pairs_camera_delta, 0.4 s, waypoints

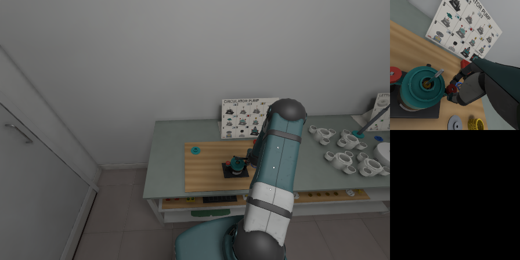R 322 193 1008, 0 68 73, 37 -68 63, 9, tips 9 30 124, 20 63 126, 7 45 69. Camera 1739, 0 -68 -73

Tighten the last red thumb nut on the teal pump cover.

position x=+0 y=+0 z=-1 rotation rx=+0.0 ry=+0.0 rz=+0.0 grip=+3 thumb thumb_x=+7 thumb_y=-4 thumb_z=+0 index index_x=-5 index_y=+5 index_z=+0 middle middle_x=+0 middle_y=+0 middle_z=-1
